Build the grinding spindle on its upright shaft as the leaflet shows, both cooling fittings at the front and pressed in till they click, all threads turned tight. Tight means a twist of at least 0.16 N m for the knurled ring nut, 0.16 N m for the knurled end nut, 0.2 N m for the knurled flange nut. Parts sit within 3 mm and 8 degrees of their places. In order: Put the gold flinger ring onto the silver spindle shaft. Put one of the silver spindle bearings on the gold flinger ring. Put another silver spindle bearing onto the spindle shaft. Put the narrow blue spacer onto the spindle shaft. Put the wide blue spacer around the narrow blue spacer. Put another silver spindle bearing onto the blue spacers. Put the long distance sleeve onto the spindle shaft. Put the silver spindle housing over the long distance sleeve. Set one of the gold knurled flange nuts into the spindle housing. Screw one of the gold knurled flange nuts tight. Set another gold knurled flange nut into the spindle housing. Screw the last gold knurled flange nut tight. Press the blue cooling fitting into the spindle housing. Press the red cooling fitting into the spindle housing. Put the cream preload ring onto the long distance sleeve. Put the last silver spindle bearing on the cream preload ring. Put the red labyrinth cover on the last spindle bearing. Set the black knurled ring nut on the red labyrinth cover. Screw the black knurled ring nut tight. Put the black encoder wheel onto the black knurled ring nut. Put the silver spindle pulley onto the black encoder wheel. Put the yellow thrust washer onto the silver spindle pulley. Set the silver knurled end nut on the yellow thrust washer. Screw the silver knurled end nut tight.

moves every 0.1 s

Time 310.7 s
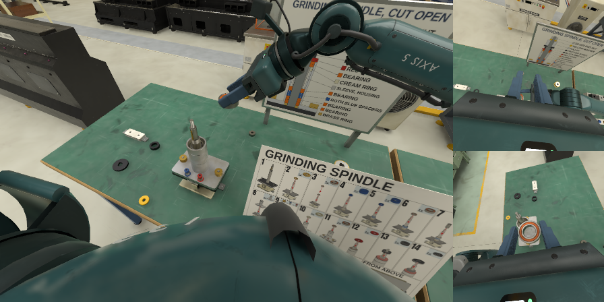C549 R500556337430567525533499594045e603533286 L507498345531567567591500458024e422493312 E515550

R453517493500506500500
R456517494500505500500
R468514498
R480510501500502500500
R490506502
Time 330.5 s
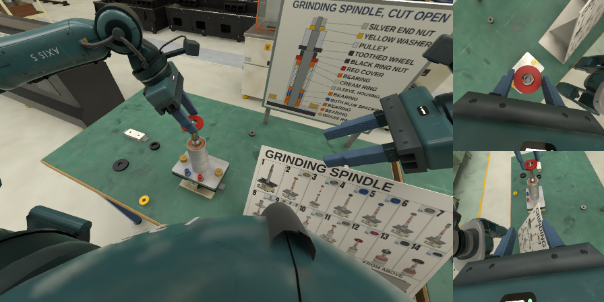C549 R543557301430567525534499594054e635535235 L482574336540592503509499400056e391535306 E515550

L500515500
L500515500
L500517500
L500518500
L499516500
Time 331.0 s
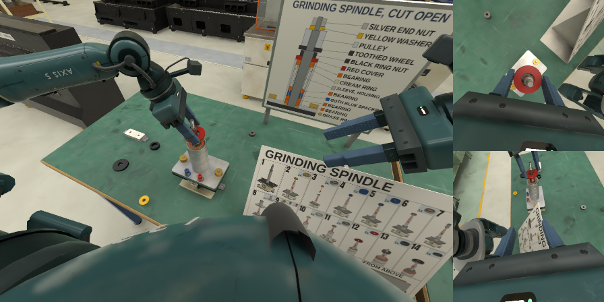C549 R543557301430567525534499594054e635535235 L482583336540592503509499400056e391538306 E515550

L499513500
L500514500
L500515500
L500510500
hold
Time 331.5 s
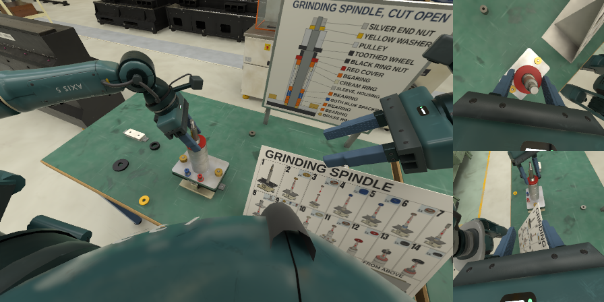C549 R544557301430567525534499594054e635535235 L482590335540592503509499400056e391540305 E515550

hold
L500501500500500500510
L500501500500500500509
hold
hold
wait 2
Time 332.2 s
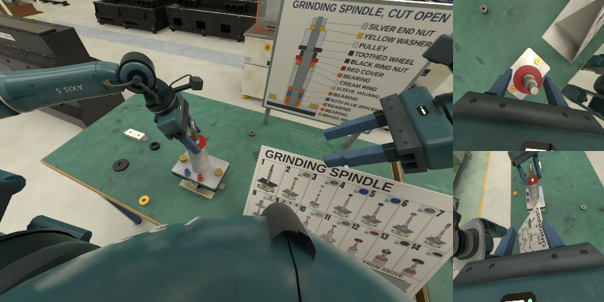C549 R543557301430567525534499594054e635535235 L482590335540592503509499400065e391540305 E515550

L491487502
L481478507500499498500
L472490518501499495500
L467507528501499492495
L466515533501499491500
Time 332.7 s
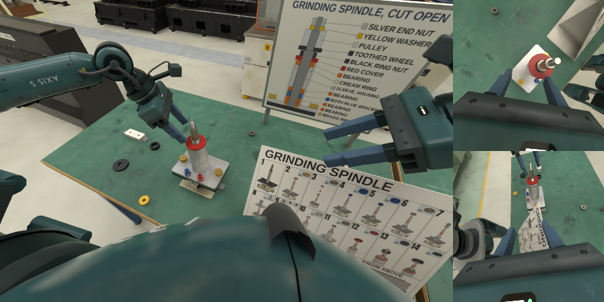C549 R544557301430567525534499594054e635535235 L471587343546589504510499401062e384539297 E515550

L466518534501498491500
L466521532501497492500e494500491
L466523530501497492500
L467525529502495492500
L468529527502494492500
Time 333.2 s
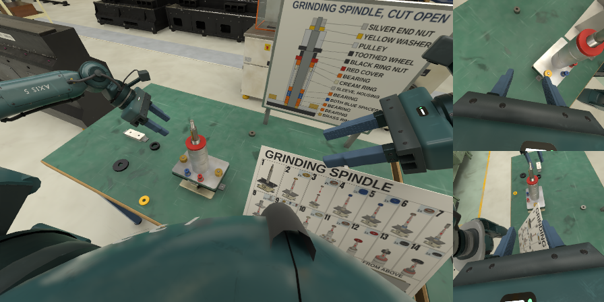C549 R543557301430567525534499594054e635535235 L454597359559581508515499401060e381542292 E515550

L468531525502493493500
L468533523502491494500
L469535520502489494500
L469537518502488494500
L471539515502489495500
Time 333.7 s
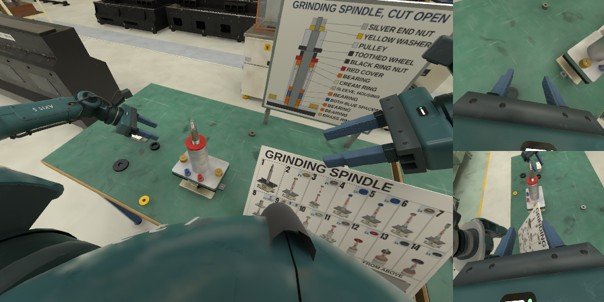C549 R544557301430567525534499594054e635535235 L435618373567571523534499406060e383548293 E515550

L476538512502491496500
L485530508502494498500
L493521504501496499500
L497512502
L499506501
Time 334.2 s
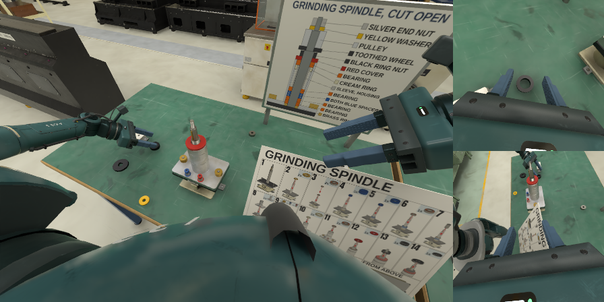C549 R544557301430567525534499594054e635535235 L427632376567567531543499410060e386556296 E515550

hold
hold
hold
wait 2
L500508500
L500515500
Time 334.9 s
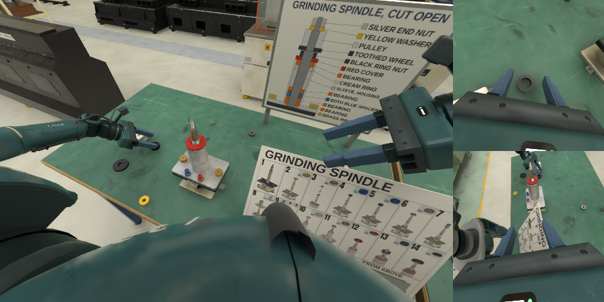C549 R543557301430567525534499594054e635535235 L427634377567568531543499410060e386557296 E515550

L500516500
L500512500
L500507500
hold
hold
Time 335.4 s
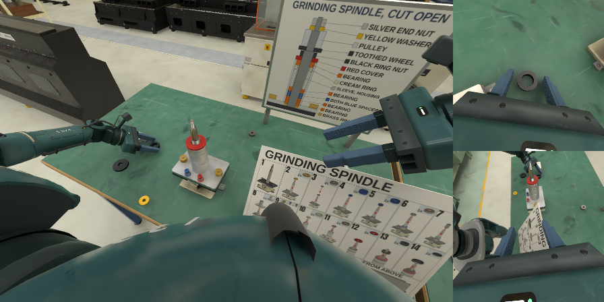C549 R543557301430567525534499594054e635535235 L427639377567567531543499410060e389560297 E515550

L499500500500500500477
hold
L500500500
hold
L501500500500500500493
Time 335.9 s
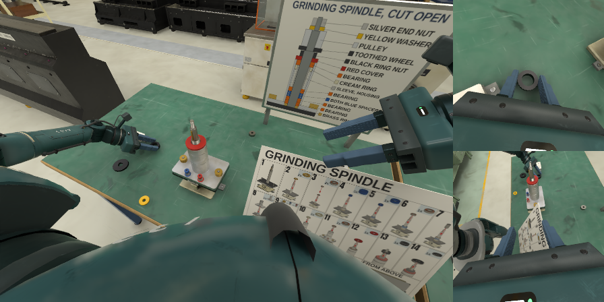C549 R543557301430567525534499594054e635535235 L427639377567567531543499410041e389560297 E515550

hold
hold
hold
L500482500
L501464499500501500500
L504454496500503500500
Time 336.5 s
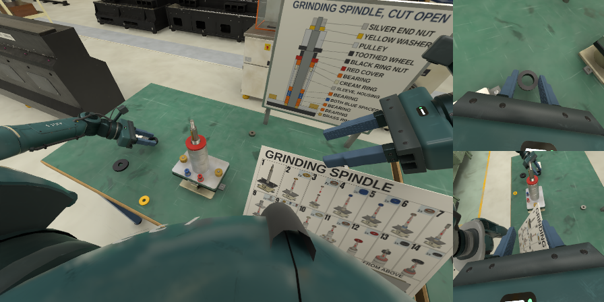C549 R544557301430567525534499594054e635535235 L428629376567568531542499409041e386556295 E515550

L510452491500504500500
L516452488500506500500
L520454484500508499500
L522455482500509499500
L524456480500511500500
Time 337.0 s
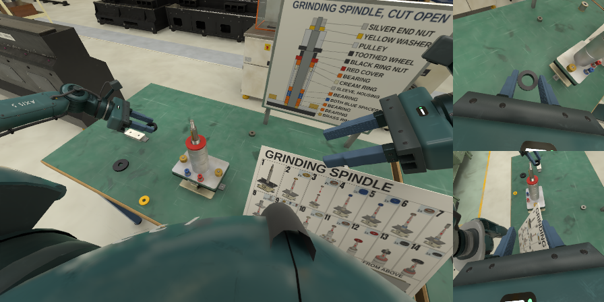C549 R543557301430567525534499594054e635535235 L438604368571567522530500405041e379544288 E515550

L526458478499513500500
L528461477499514499500
L529463476500515499500
L531465474500516500500
L533467473500515500500e502495507
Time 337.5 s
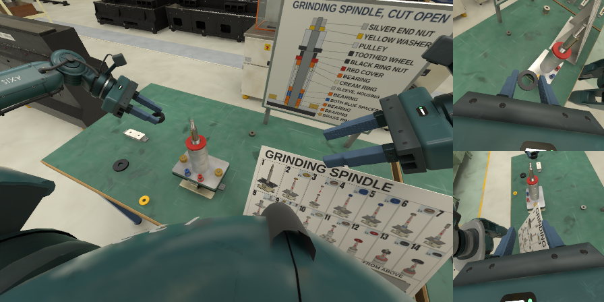C549 R543557301430567525534499594054e635535235 L452584356574568503505499400041e378541287 E515550

L534469473500514500500e504494509
L536470473500513499500
L537473473499512499500
L537476474499511500500
L536480476500509500500
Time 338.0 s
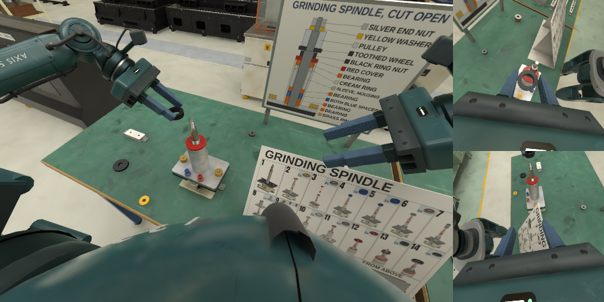C549 R543557301430567525534499594054e635535235 L473568340572568484480499402041e382539294 E515550

L528488482500506499500
L519496489500504499500
L511499495
L506500498
hold
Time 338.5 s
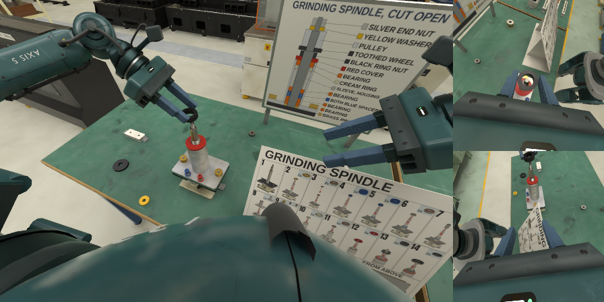C549 R543557301430567525534499594054e635535235 L481566335572567481475499403041e385539298 E515550

hold
hold
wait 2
L502512500500500500490
L503522499
L503522499
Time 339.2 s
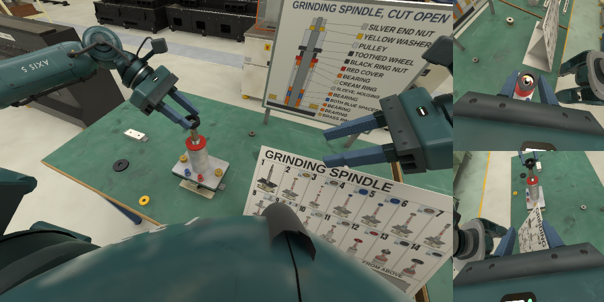C549 R544557301430567525534499594054e635535235 L482572335572567481475499403041e385541298 E515550

L501518500
L500516500
L500516500
L500518500
L500518500
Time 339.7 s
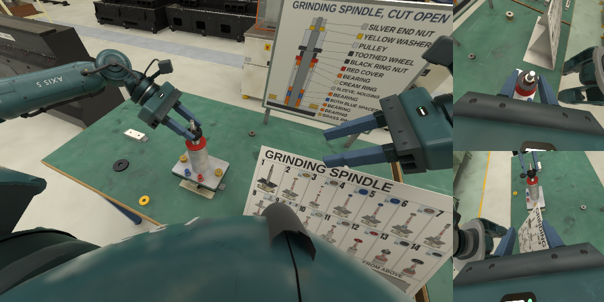C549 R544557301430567525534499594054e635535235 L482582335572567481475499403041e385543298 E515550

L500515500
L500511500
L500506500
hold
hold
L500501501500500500510
